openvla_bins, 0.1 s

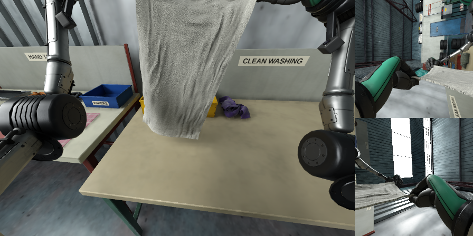R 173 -290 267, -84 -22 49, -46 -18 -87, 0, tips 14 39 125, 19 51 126, 4 50 126, -13 47 122, -28 49 109. L -74 -320 274, 91 -2 42, -42 7 91, 0, tips 13 -35 126, 17 -51 125, 4 -49 125, -13 -47 121, -28 -49 109. Base. Head 6 24. Camera 1253, -2 -82 -58

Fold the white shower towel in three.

128 128 126 128 125 133 0 128 128 128 128 128 128 128 128 128 128 128 128 128 128 128 128 125 124 130 126 132 0 128 128 128 128 128 128 128 128 128 128 128 128 128 128 128 128 128 128 128 128
